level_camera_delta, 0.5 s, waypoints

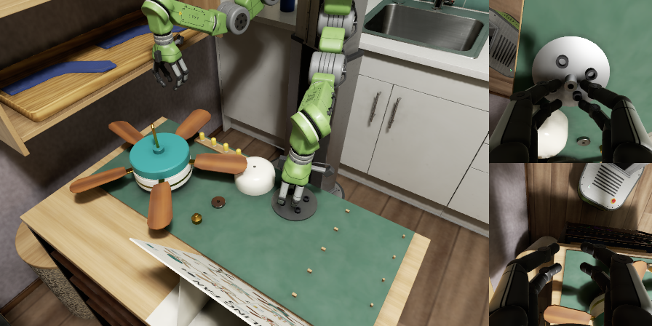R -267 648 1085, 0 100 0, 89 0 -45, 31, tips 18 -24 146, 18 23 146, -18 23 146, -18 -23 146. L 100 750 650, -14 99 3, -22 0 -98, 27, tips 18 21 147, 18 -22 147, -18 -21 147, -18 21 146. Base. Camera 786, -2 69 72, 100 3 0

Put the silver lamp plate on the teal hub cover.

R500500500500500500501t500500500i500500500m500500500r500500500 L500500500500500500483t500491500i500509500m500509500r500492500 B500500500
